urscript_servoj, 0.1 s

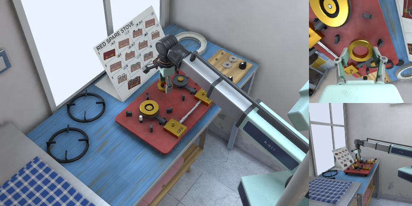R joints -37 101 134 134 0 -101 -65, 624 428 136, 0 0 -100, 98 20 0, 63. Torso joints 536. Base. Camera -433 630 1241, 65 -9 -75, -14 -99 0
servoj([-0.6389, 1.7601, 0.134, 0.134, 0.0063, -1.7602, -1.1316])
rq_move(88)
set_torso([0.536])
set_base([0.000, 0.000, 0.0000])

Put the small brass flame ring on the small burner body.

servoj([-0.5542, 1.7560, 0.138, 0.138, -0.0004, -1.7557, -1.1989])
rq_move(114)
